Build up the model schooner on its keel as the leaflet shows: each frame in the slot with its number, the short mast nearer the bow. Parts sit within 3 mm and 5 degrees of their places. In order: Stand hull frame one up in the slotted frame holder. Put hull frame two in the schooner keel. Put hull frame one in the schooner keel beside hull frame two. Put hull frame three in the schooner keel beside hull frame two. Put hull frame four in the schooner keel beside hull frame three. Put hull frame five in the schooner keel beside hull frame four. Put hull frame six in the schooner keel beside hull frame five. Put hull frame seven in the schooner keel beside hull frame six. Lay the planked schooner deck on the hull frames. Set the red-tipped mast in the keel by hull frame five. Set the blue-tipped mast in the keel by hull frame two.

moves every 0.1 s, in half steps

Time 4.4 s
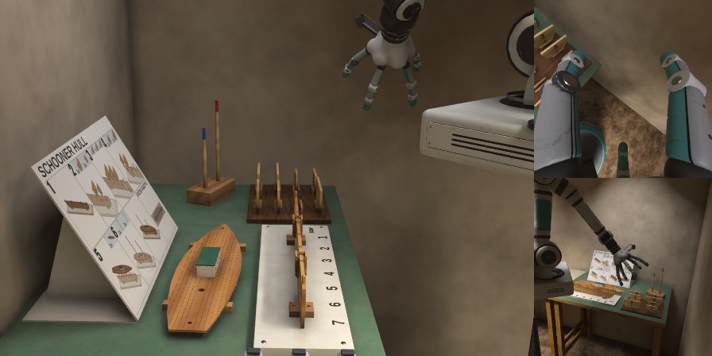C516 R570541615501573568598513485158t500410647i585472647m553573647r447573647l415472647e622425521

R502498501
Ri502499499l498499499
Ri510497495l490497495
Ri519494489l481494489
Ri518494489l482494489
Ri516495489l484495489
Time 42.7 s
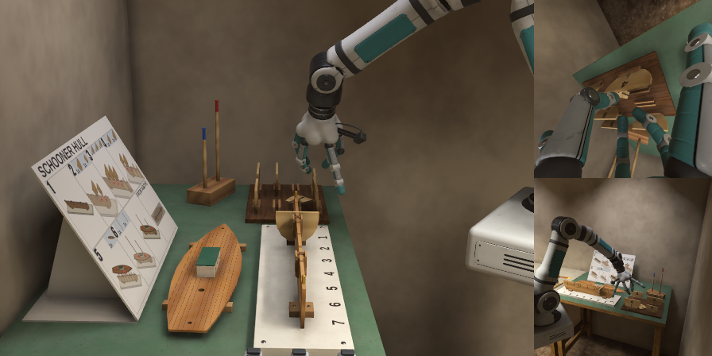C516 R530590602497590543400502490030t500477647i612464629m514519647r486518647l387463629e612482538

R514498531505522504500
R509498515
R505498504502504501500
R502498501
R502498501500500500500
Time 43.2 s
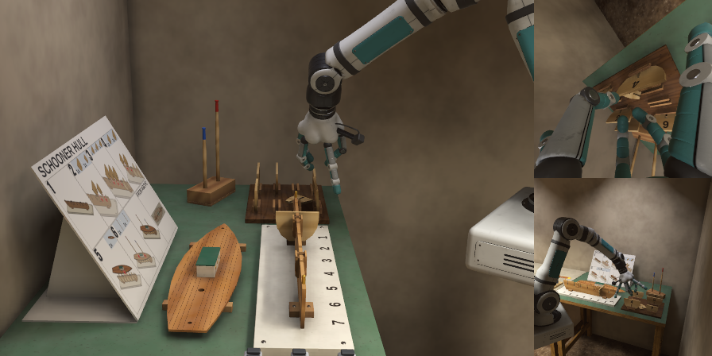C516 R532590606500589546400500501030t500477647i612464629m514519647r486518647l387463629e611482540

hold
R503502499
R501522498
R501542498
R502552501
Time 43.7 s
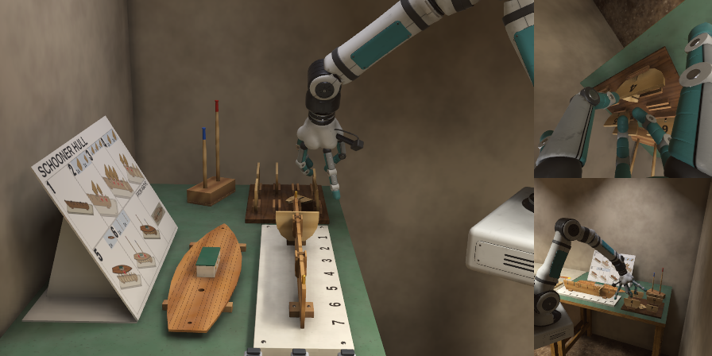C516 R531595606501589545400500501030t500477647i612464629m514519647r486518647l387463629e608483541

R502550501499500502500
R504542500
R505532498
R504516500
hold
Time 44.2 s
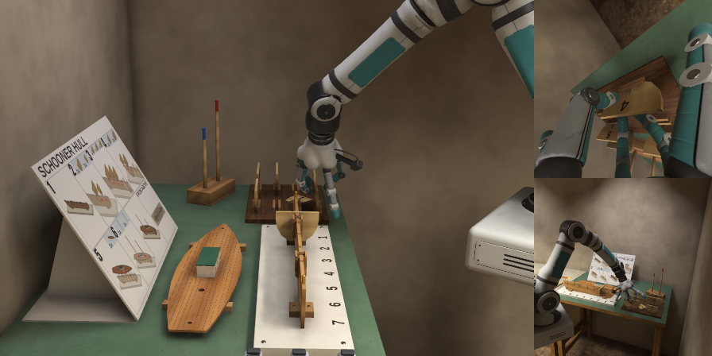C516 R531605606500589545400500501030t500477647i612464629m514519647r486518647l387463629e604486543

hold
Rt500502500m499498500r502498500
Rt500505500m497495500r504496500
Rt500505500r504496500
Rt500505500m496495500r504495500
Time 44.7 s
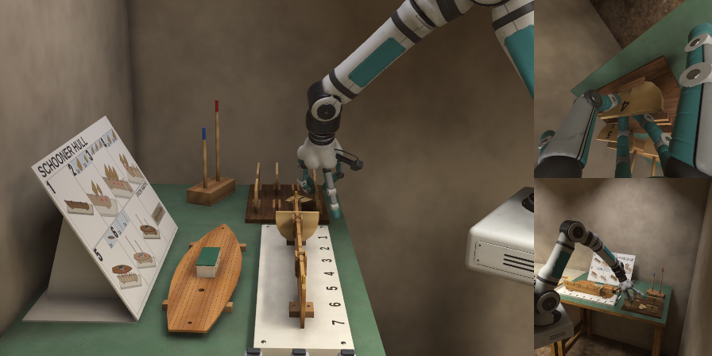C516 R531605606500589545400500501021t500482647i612464629m511515647r490515647l387463629e604486543

Rt500505500m496495500r503495500
Rt500505500m496495500r503495500
Rt500506499m496495499r504495499
Rt500506500m496494499r504495499
Rt500505500m496495499r504495499
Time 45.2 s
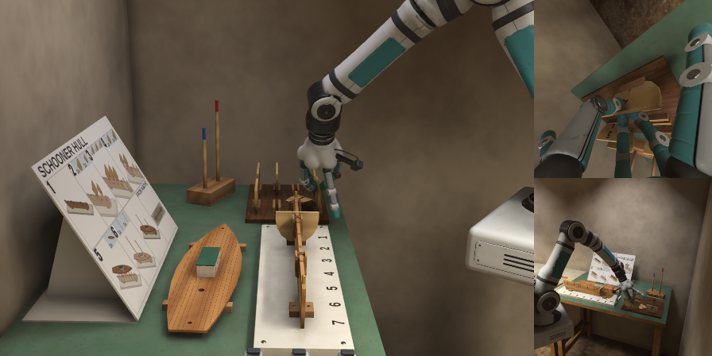C516 R531605606500589545400500501007t500489647i612464629m507509647r493509647l387463629e604486543

Rt500499500m496494501r503496501
R503500499t500506496i499500501m496495496r504495496l502500502
Rt500514491i495502505m492490491r508490491l505502505
Rt500520487i494502505m489487486r511487487l506502505
Rt500518488i494502505m490487488l507502506
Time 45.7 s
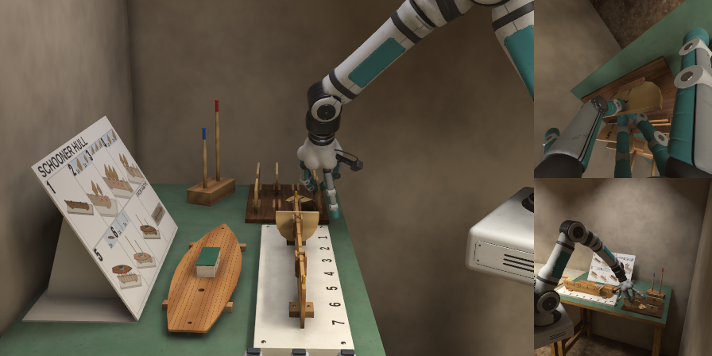C516 R531605606500589545400500501003t500491646i608465634m506507647r494507647l392465634e604486543

Rt500517489i494502505m489486489r511486489l506502505
Ri494502505l506502505
Ri494502504l506502505
R502494501i494502504
R502474501i495501503
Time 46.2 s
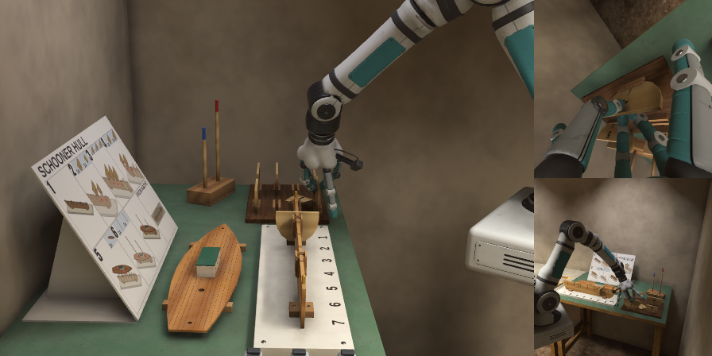C516 R531604606500589545400500501003t500491646i599468640m506507647r494508647l400467640e604486543

R495456502i494502504
R465458504
R432472509
R410488509501498503500
R407496510
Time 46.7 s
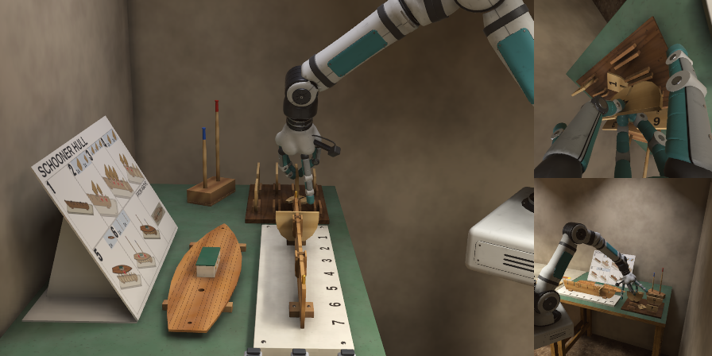C516 R516597607499589545400499500003t500491646i594469643m506507647r494508647l400468640e599488544

R428506509
R453512507501500503500
R479508503m490487490
hold
hold
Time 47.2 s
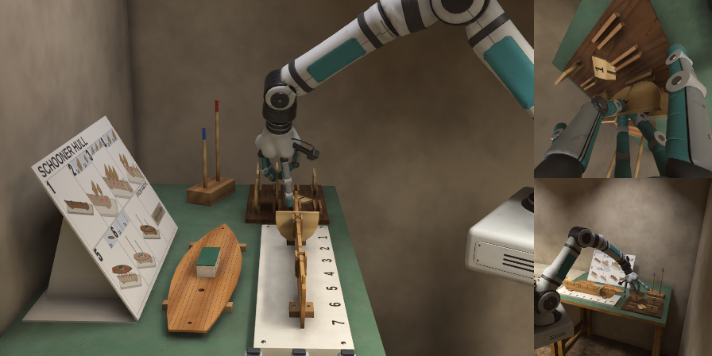C516 R507599608498589546400498500003t500491646i594470644m506508647r494508647l400468640e591494546

hold
R502506501
R503512499499498502500
R504516500
R504516500
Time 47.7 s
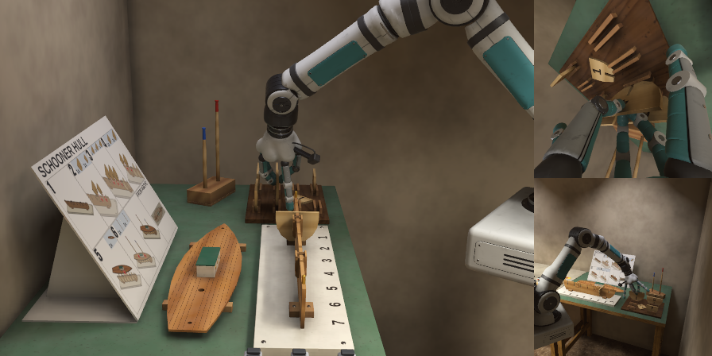C516 R507602608497589546400497499003t500491646i594470644m506508647r494508647l400468640e591495546

R502518501
R502518501
hold
R504502500
hold
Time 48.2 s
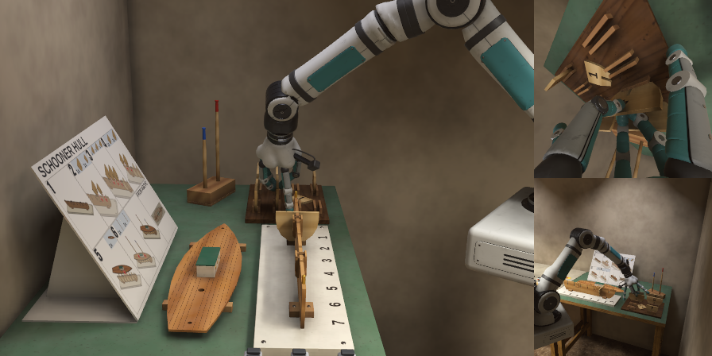C516 R507605608497589546400497499003t500491646i594470644m506508647r494508647l400468640e589496547

hold
R502498501t500513492m492491493r508489492
Rt500505498m497497498r503496498
Rt500499500m500501500r500501500
hold
Rt500499499m500500499r500500499
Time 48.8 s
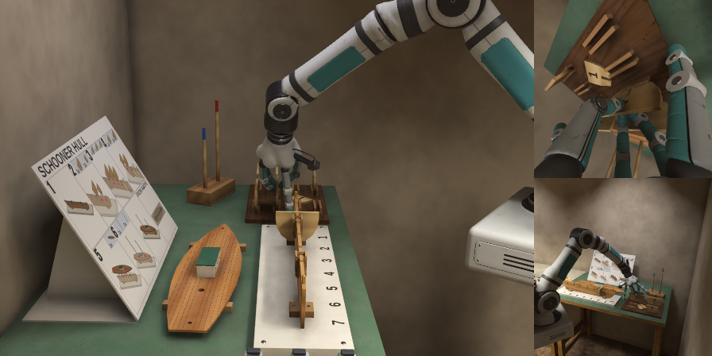C516 R507605608497589546400497499007t500489646i594470644m507509647r493509647l400468640e589496547

Rm500500499r500500499
Rt500497499m502502499r499502499
Rt500493500i506498496m503505500r497505500l496499497
Rt500493501i510497493l493498495
Rt500496501i514495490
Ri511496492l494498495
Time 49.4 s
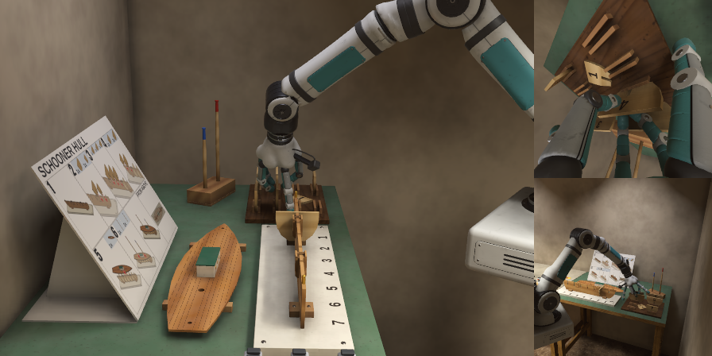C516 R507605608497589546400497499018t500482646i603467638m510514647r490514647l395466636e589496547

R500494500i509497492
R500488500i505498495l496499497
R500470500i504499496l496499497
R502454501t500499500i504499496m501501499r499501499l496499497
R505456503499488497500t500495500i504499496m503504499r497504499l496498496
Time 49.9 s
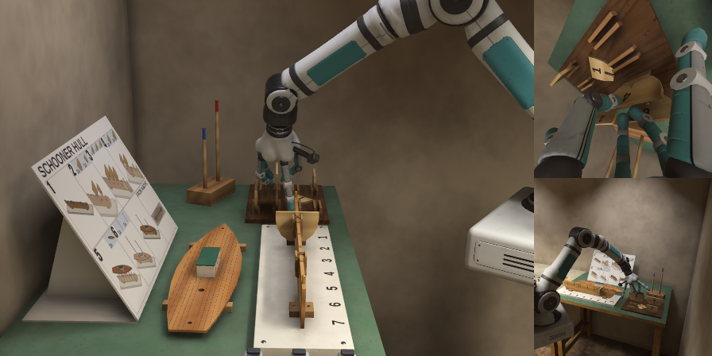C516 R506600608497589546400497499020t500482646i609465633m510514647r490514647l391465633e591494546

R510468507496476494500t500492500m505507500r495507500
R513484510494468493500t500490500m506509500r493509500
R510494511493466492500t500489500m507510500r493510500
R511498509493464490500t500489500m507510500r493510500
R511498509493464490500t500489500m507510500r493510500
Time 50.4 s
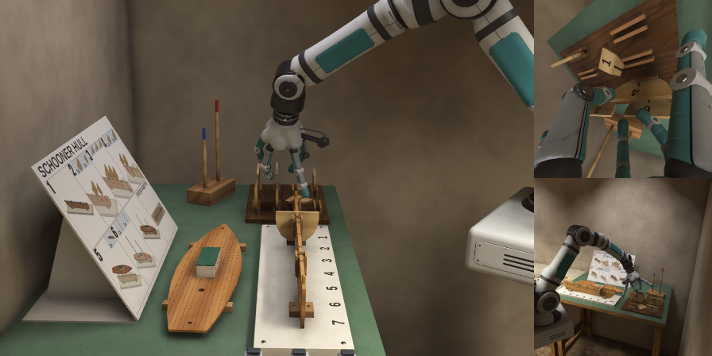C516 R508596610491591540404503472047t500468646i609465633m518525646r482525646l388463629e596491547

R511498509493464490500
R511498509493464490500
R511498509494464493500
R510496511494464493500
R512498512493464490500
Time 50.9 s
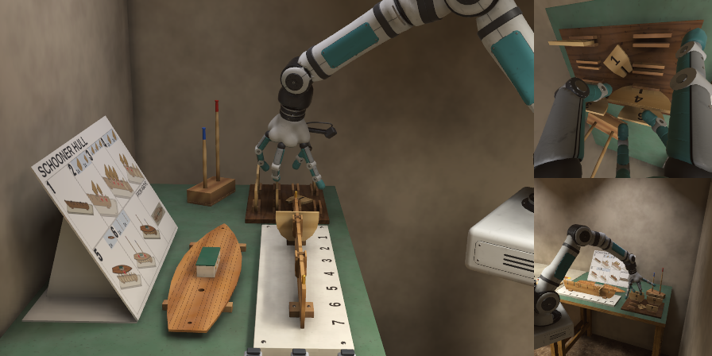C516 R510596613487594531419508441063t500460646i609465633m523532646r477532646l388463629e598491549

R511498509493464490500
R511498509493464490500
R511496509493464490500
R510498511493464492500
R510498511493464492500
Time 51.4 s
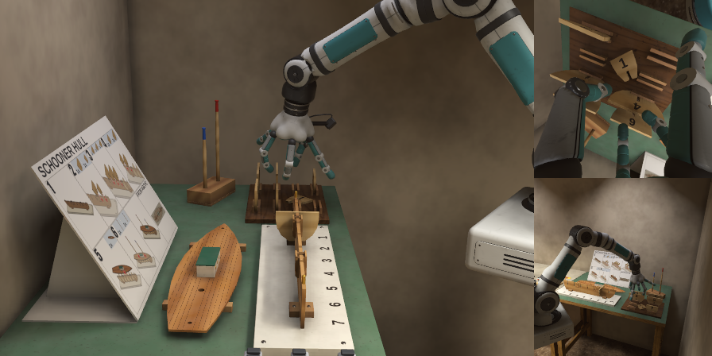C516 R513596615487597520444510418064t500460646i609465633m523532646r477532646l388463629e599492552

R511498509495464491500
R511498509495464491500
R511498509493466490500
R510498511493464490500
R510498511493464492500
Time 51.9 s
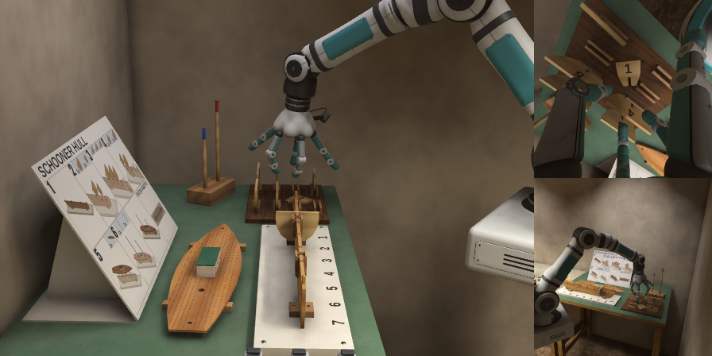C516 R515596617490599512471509405064t500460646i609465633m523532646r477532646l388463629e598494556

R510498511493464492500
R511498509493464490500
R511498509495464491500
R508498510495466491500
R509498509495466491500
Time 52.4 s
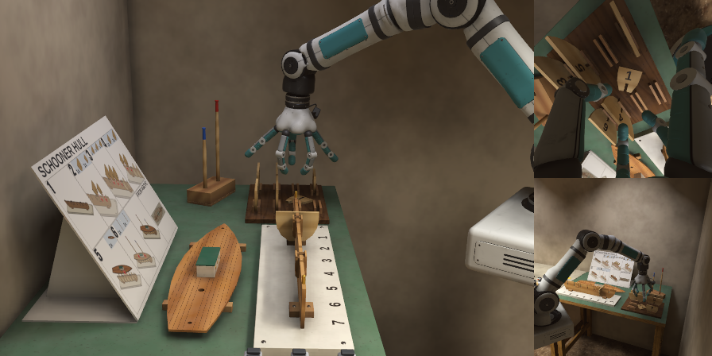C516 R517596620496600503508503400064t500460646i609465633m523532646r477532646l388463629e595497560

R507506508494472493500
R506510505495480496500
R505508503
hold
R503498499500500500500
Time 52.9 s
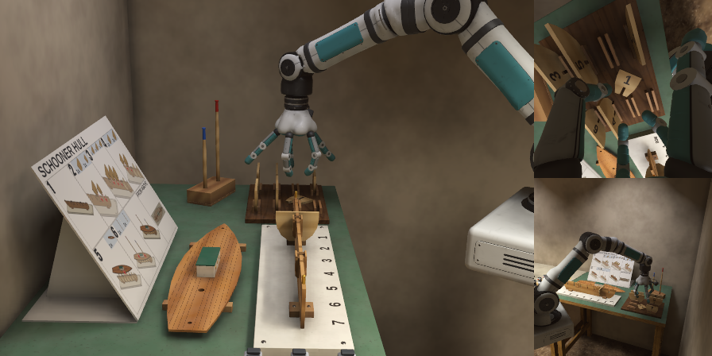C516 R518598621500600500524500403064t500460646i609465633m523532646r477532646l388463629e594499562

hold
R502500501
R502512501
R502526501497502501500
R501538498
R502540501
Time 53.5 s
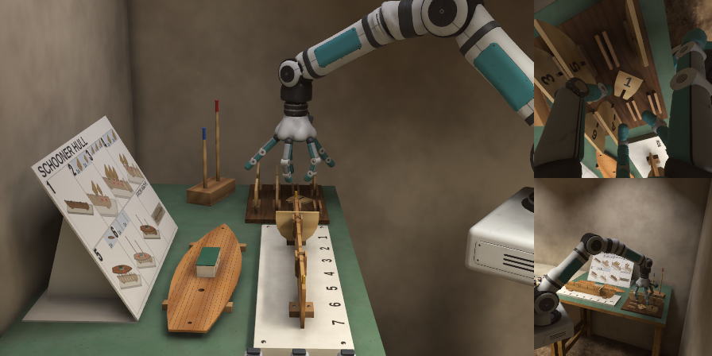C516 R518602621500600499523499403064t500460646i609465633m523532646r477532646l388463629e592501564

R503542499
R503540499
R503540499
R502538501
R504528502
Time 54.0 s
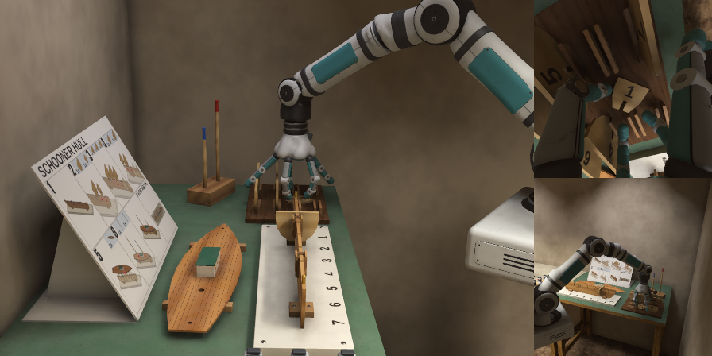C516 R518614621500600498523499403064t500460646i609465633m523532646r477532646l388463629e590505566

R504518500
R503512499
R502510501
hold
hold
Rt500500501m500499501r500499501
